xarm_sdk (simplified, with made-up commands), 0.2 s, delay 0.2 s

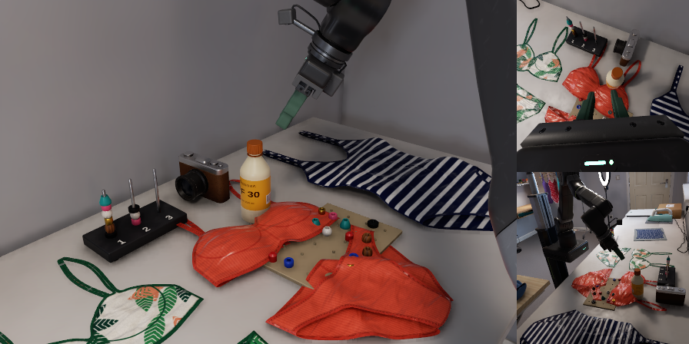R 671 -257 236, 39 32 -86, 63 -78 0, 29. Base. Camera 77 274 526, 70 -55 -45, -62 -78 -1
arm.set_servo_cartesian([671.1, -257.3, 235.8, -179.9, -30.2, 38.9])
arm.set_gripper_position(224)
base.move(0.0, 0.0, 0.0)

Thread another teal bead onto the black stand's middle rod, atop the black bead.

arm.set_servo_cartesian([640.6, -297.7, 165.6, -180.2, -30.1, 42.3])
base.move(0.2, 0.0, 0.0)
